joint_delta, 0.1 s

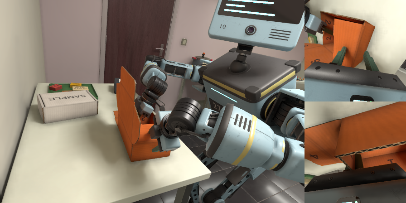R joints 127 29 -97 107 -116 80 -97, 574 -98 838, 46 -1 -89, 3 100 0, 3. L joints 125 44 -86 92 118 -67 42, 568 127 904, 0 -61 -79, 2 79 -61, 54. Torso joints 304. Base. Camera 819 566 1253, -41 -83 -38, -91 38 16

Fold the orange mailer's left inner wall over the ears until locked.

R491496493495491492504497 L501490487511464515515501 B500500500
